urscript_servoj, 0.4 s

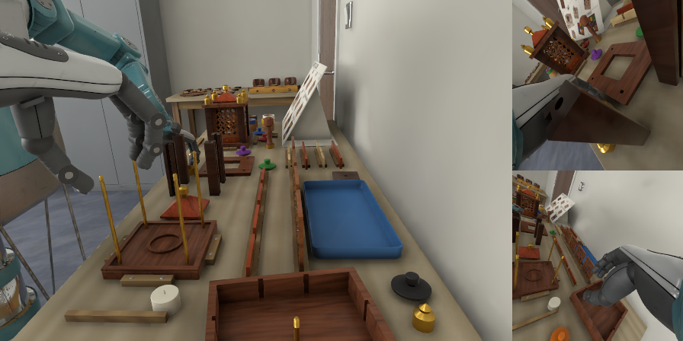R joints 36 70 -32 124 90 -47 2, 425 -207 1057, 2 36 -93, 74 62 26, 40, tips 15 20 124, 24 74 125, 6 74 125. L joints 31 73 -72 129 20 -94 134, 301 404 840, -1 0 -100, -36 -93 0, 42, tips 15 -19 124, 24 -75 125, 6 -76 125. Torso joints 356. Base. Camera 590 -494 1153, -9 94 -34, 100 8 -5
servoj([0.6350, 1.2273, -0.5629, 2.1585, 1.5630, -0.8244, 0.0331]) # right
rq_move(150) # right
set_thumb([0.015, 0.020, 0.124]) # right
set_index([0.024, 0.074, 0.125]) # right
set_middle([0.006, 0.074, 0.125]) # right
servoj([0.5408, 1.2743, -1.2511, 2.2438, 0.3497, -1.6390, 2.3357]) # left
rq_move(144) # left
set_thumb([0.015, -0.019, 0.124]) # left
set_index([0.024, -0.075, 0.125]) # left
set_middle([0.006, -0.076, 0.125]) # left
set_torso([0.356])
set_base([0.000, 0.000, 0.0000])

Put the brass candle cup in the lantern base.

rq_move(148) # right
set_index([0.024, 0.074, 0.126]) # right
set_middle([0.006, 0.075, 0.125]) # right
servoj([0.5789, 1.3421, -1.1967, 2.3509, 0.4322, -1.6997, 2.3102]) # left
rq_move(183) # left
set_thumb([0.016, -0.030, 0.122]) # left
set_index([0.023, -0.069, 0.124]) # left
set_middle([0.006, -0.069, 0.123]) # left
set_base([0.000, 0.000, -0.0001])
